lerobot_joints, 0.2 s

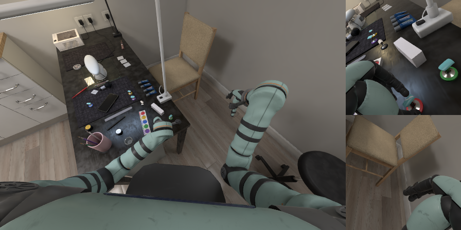R joints 25 -4 11 129 50 -140 48, 447 -231 189, 0 0 -100, 100 0 0, 81, tips 13 -10 103, 18 89 104, 3 90 105. L joints 14 10 -41 109 14 -117 132, 409 91 19, 18 -18 -97, -69 -72 0, 13, tips 13 -21 104, 13 -58 105, 5 -36 63. Torso joints 259. Base. Head 4 53. Camera 121 5 620, 51 4 -86, 7 -100 -1
{"right_j1.pos": 24.6, "right_j2.pos": -3.7, "right_j3.pos": 10.7, "right_j4.pos": 129.5, "right_j5.pos": 50.3, "right_j6.pos": -140.2, "right_j7.pos": 47.7, "right_grip.pos": 100, "right_thumb_x.pos": 12.6, "right_thumb_y.pos": -10.3, "right_thumb_z.pos": 103.3, "right_index_x.pos": 17.8, "right_index_y.pos": 89.0, "right_index_z.pos": 104.3, "right_middle_x.pos": 3.4, "right_middle_y.pos": 89.6, "right_middle_z.pos": 105.3, "left_j1.pos": 14.2, "left_j2.pos": 10.0, "left_j3.pos": -41.4, "left_j4.pos": 108.7, "left_j5.pos": 13.8, "left_j6.pos": -116.5, "left_j7.pos": 131.5, "left_grip.pos": 17, "left_thumb_x.pos": 13.0, "left_thumb_y.pos": -21.2, "left_thumb_z.pos": 104.2, "left_index_x.pos": 12.9, "left_index_y.pos": -57.9, "left_index_z.pos": 105.3, "left_middle_x.pos": 5.1, "left_middle_y.pos": -36.3, "left_middle_z.pos": 63.0, "t1.pos": 259.2, "forward.pos": 0.0, "left.pos": 0.0, "turn_left.pos": 0.0, "pan.pos": 4.2, "tilt.pos": 52.8}

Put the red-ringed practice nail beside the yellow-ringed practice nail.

{"right_j1.pos": 24.6, "right_j2.pos": -3.8, "right_j3.pos": 10.7, "right_j4.pos": 129.5, "right_j5.pos": 50.3, "right_j6.pos": -140.2, "right_j7.pos": 47.7, "right_grip.pos": 100, "right_thumb_x.pos": 12.6, "right_thumb_y.pos": -10.3, "right_thumb_z.pos": 103.3, "right_index_x.pos": 17.8, "right_index_y.pos": 89.0, "right_index_z.pos": 104.3, "right_middle_x.pos": 3.4, "right_middle_y.pos": 89.6, "right_middle_z.pos": 105.3, "left_j1.pos": 14.2, "left_j2.pos": 10.1, "left_j3.pos": -41.5, "left_j4.pos": 108.7, "left_j5.pos": 13.9, "left_j6.pos": -116.4, "left_j7.pos": 131.5, "left_grip.pos": 16, "left_thumb_x.pos": 13.1, "left_thumb_y.pos": -21.0, "left_thumb_z.pos": 104.2, "left_index_x.pos": 12.0, "left_index_y.pos": -57.3, "left_index_z.pos": 105.2, "left_middle_x.pos": 5.1, "left_middle_y.pos": -36.3, "left_middle_z.pos": 61.9, "t1.pos": 259.2, "forward.pos": 0.0, "left.pos": 0.0, "turn_left.pos": 0.0, "pan.pos": 4.2, "tilt.pos": 52.8}
